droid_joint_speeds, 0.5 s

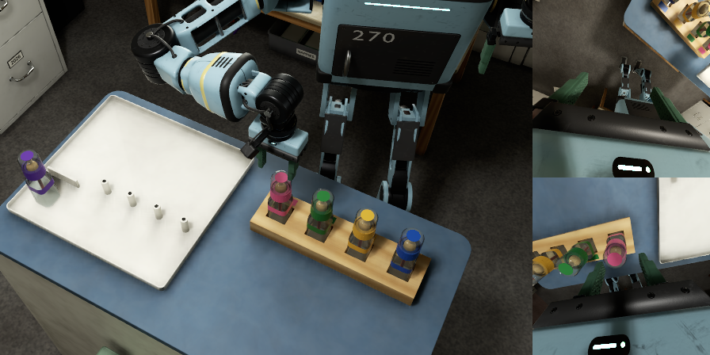R joints 86 52 -68 123 81 -101 88, 402 -232 982, 1 -1 -100, -36 -93 0, 60. L joints 132 53 -71 134 127 -105 89, 273 208 1197, 0 0 -100, 0 -100 0, 110. Torso joints 470. Base. Camera 1186 -163 2019, -59 -7 -81, -12 99 0

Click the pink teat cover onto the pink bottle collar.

[-0.01, 0.59, 0.22, 0.24, 0.27, 0.00, -0.31, 0.45, 0.00, 0.01, 0.00, 0.00, 0.00, 0.00, -0.01, 0.00, 0.000, 0.000, 0.000, 0.000]
